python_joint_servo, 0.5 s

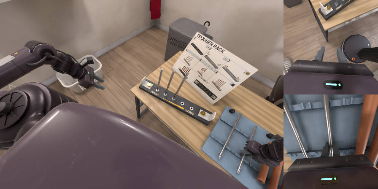R joints 81 70 -117 89 -55 -3 121, 410 -435 27, 0 0 -100, -21 -98 0, 11. L joints 99 125 -108 124 -64 12 44, 301 414 191, 35 -36 -87, -71 -71 0, 41. Torso joints 723. Base. Head 31 60. Camera 111 34 697, 43 26 -87, 51 -86 0
right.servo_j([1.413, 1.229, -2.035, 1.559, -0.958, -0.045, 2.107])
right.gripper.move(0.011)
left.servo_j([1.736, 2.186, -1.885, 2.165, -1.115, 0.202, 0.776])
left.gripper.move(0.041)
torso.move(0.723)
base.move(0.000, 0.000, 0.000)
head.move(0.540, 1.048)

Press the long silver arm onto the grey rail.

right.servo_j([1.501, 1.433, -1.971, 1.839, -0.961, -0.205, 2.029])
right.gripper.move(0.000)
left.servo_j([1.736, 2.188, -1.884, 2.165, -1.115, 0.203, 0.776])
head.move(0.539, 1.048)
